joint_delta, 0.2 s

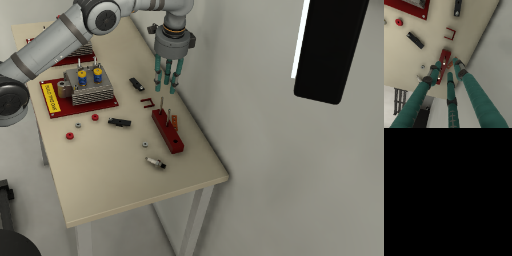R joints 13 -24 52 52 -26 92 12, 685 59 995, 0 1 -100, 48 88 1, 37. Torso joints 781. Base. Camera 224 -830 1808, 40 59 -70, 89 -42 15

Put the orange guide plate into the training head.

R450596594372479538599500 B500500500
